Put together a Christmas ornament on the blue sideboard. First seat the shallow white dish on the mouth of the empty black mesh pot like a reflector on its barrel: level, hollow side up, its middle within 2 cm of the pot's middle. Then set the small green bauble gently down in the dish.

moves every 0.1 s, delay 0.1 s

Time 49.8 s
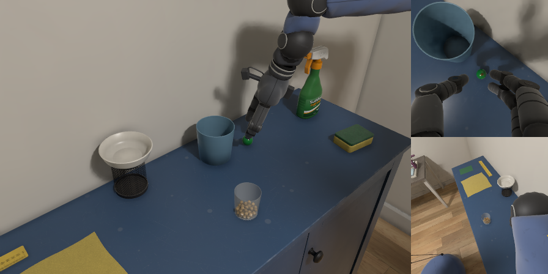C535 R531638463473595517528491595041t500466676i515530678m485530678e656551480

R500498499t500498501
Rm500504501
hold
R500504500e502507500
R500513502e502506500
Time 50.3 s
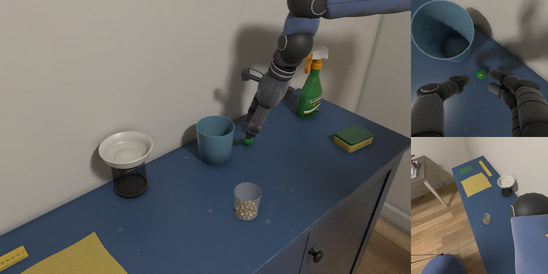C535 R531639463473595517528491595041t500468676i515531678m485531678e656551480

R498520504
R497523505t500501500i500499500m500498500
R496519503t500510500i500491500m500490500
R496514501t500512500i500489500m500488500e499510501
R497506500t500512500i500489500m500488500e504522501
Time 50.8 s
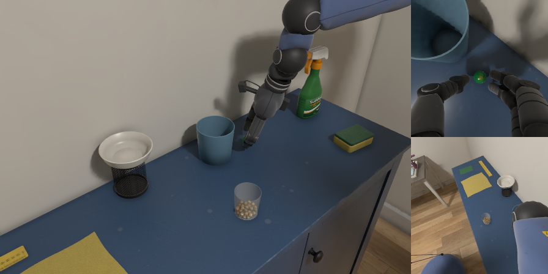C535 R530649465474595518528490595037t500470676i515529678m485529678e652539480

R500503501t500502500i500499500m500498500e505518501
R500498500t500504498i500497499m500497499e502504500
Rt500507497i500495498m500496498e501501500
Ri500494498m500495498
Rt500507498i500493498m500494498
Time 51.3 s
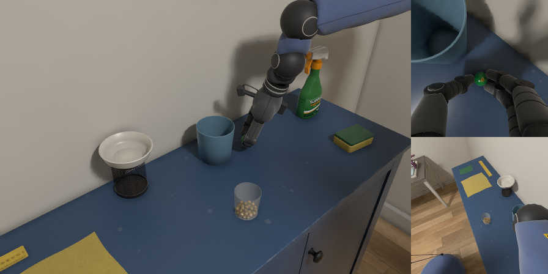C535 R529651466473595517528491595021t500478676i515522678m485521678e653544480

hold
hold
R502490498
R503480496
R503467494
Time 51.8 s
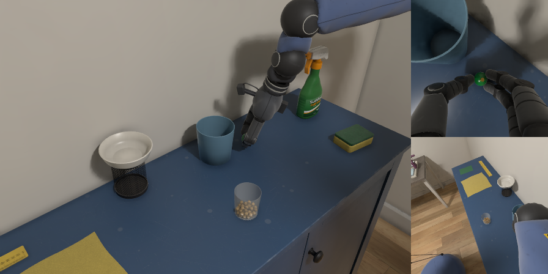C535 R529649466473595517528491595020t500478676i515522678m485520678e653545480

R502458492
R498451489
R493450486501501500500e488454498
R487456484501503500500
R483463482501504501500
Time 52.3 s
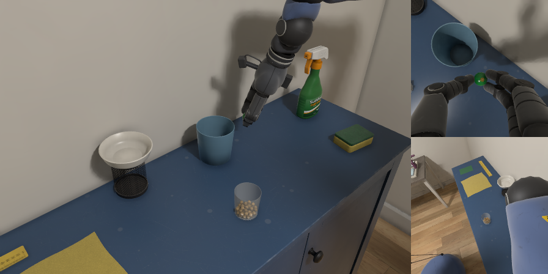C535 R527627460472594518530490595020t500478676i515522678m485520678e653540480

R478469481501504501500
R471473480502505502500
R465476477502505503500
R461480474502505503500
R458483474501505503500e449464476
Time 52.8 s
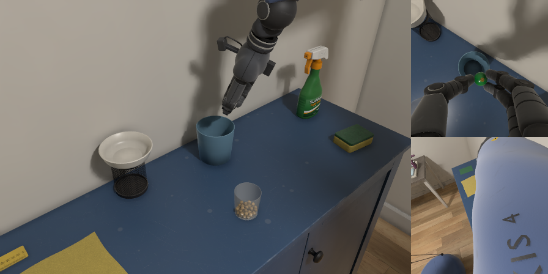C535 R512613450471593524538488592020t500478676i515522678m485520678e634505471

R455488474501505503500e447472475
R456492474502505503500e447478474
R455494474502505503500e447482472
R454496474502506503500e447486470
R454498475502506504500
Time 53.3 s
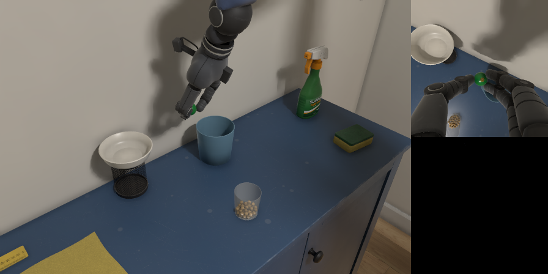C535 R488609436471591530548486587020t500478676i515522678m485520678e605487455

R454500475502505504500
R455502476502505503500
R456504476503505503500e449503466
R457506477502505503500e453508469
R463508480502504503500e460511473
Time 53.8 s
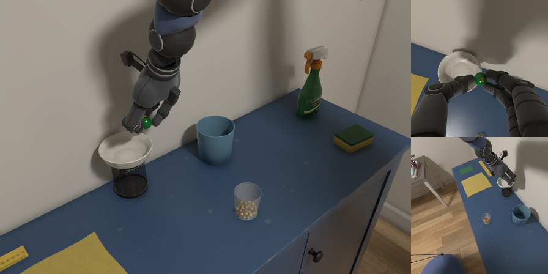C535 R463611423470588537557485581020t500478676i515522678m485520678e578483436

R474508487
R486507492
R495503497
hold
hold
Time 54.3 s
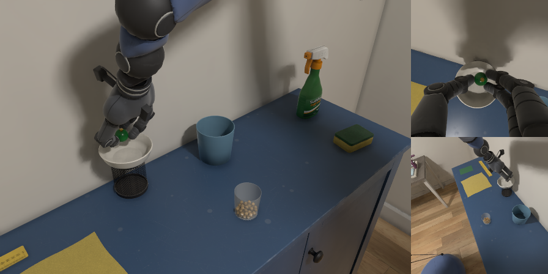C535 R453615418470587539560485579020t500478676i515522678m485520678e565486426

R500504498497499498500
R499510498493499495500
R499515499491500493500
R499515500492500494500
R500512499495500496500
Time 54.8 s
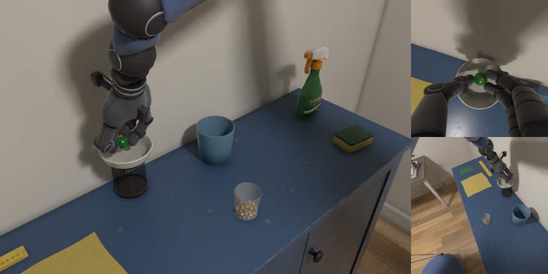C535 R452620418476592530558489581020t500478676i515522678m485520678e564489427

R501508498
R501506498
R501504499
R501501500
hold
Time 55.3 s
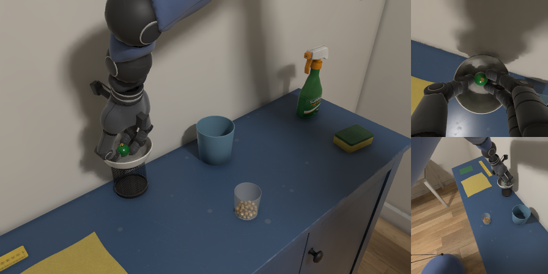C535 R452625418478594528558490581020t500478676i515522678m485520678e562492428

hold
hold
Rt500504499i500497499m500498499
Rt500499500i500499500m500499500
Rt500498500i500502500m500502500
Rt500498500i500502500m500502500
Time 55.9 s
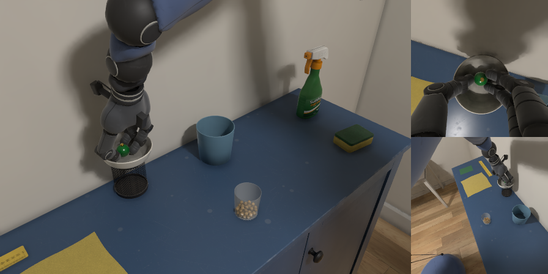C535 R452625418478594528558490581021t500477676i515522678m485521678e562492428

hold
hold
R501495498
R501488498
R502478498e505496502
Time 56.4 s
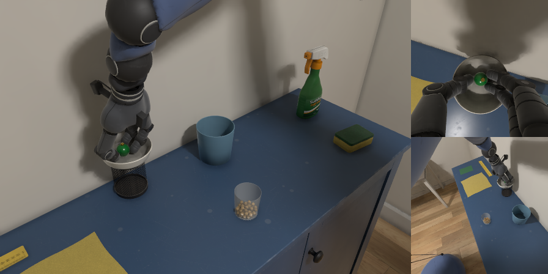C535 R452624418478594528558490581024t500476676i515524678m485522678e562492428

R504468498e509491503
R508461497500500501500t500491500i500508500m500509500e514485504
R514455494501500503500t500483500i500517500m500518500e520479505
R521457490502500504500t500476500i500524500m500525500e524480508
R527463488502500504500t500473500i500527500m500527500e525483510
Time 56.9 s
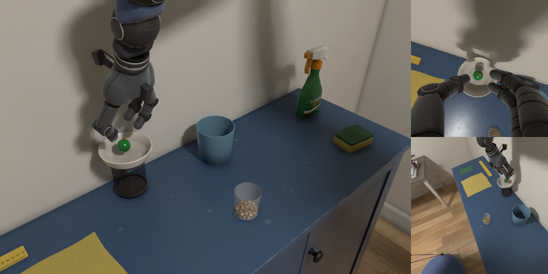C535 R456606416475593528558491581047t500464677i515534678m485534678e570484430

R526475489502500503500t500473500i500528500m500528500e521489509
R520484491501500502500t500475500i500528500m500528500
R513492494t500474500i500527500m500524500
Rt500472500i500525500m500526500
hold
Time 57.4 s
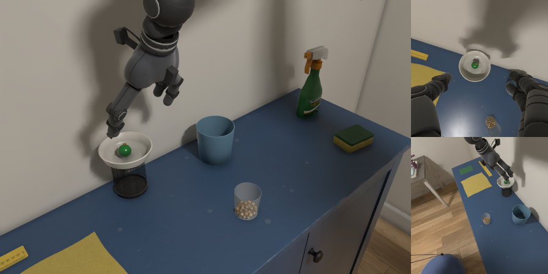C535 R466596413470591530558492581130t500423677i515577679m485575679e581477434

Rt500491499i500509499m500511499
Rt500497499
Rt500499500
Rt500499500
hold
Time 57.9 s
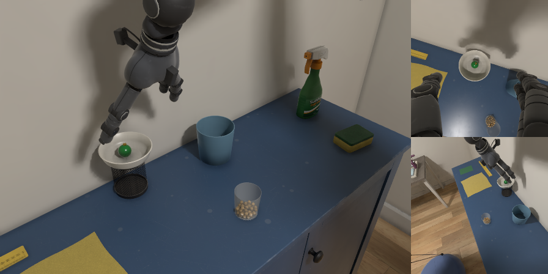C535 R466596413471591530558492581152t500407677i515590678m485590678e581477434

hold
hold
R501498499
hold
hold
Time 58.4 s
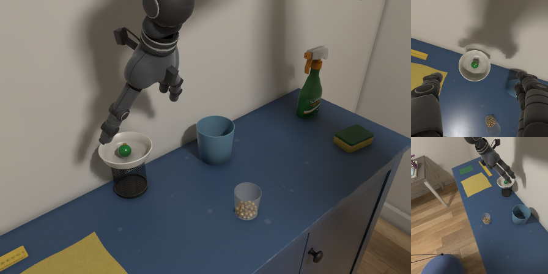C535 R466596413471591530558492581152t500408677i515590678m485590678e581477434

hold
hold
hold
hold
hold
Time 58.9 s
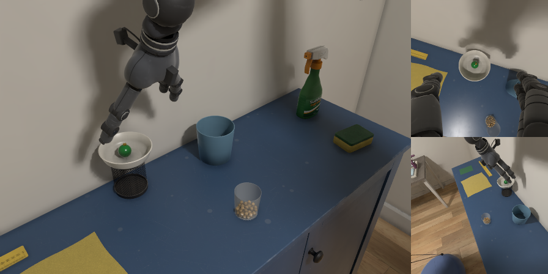C535 R466596413471591530558492581152t500408677i515590678m485590678e581477434

done
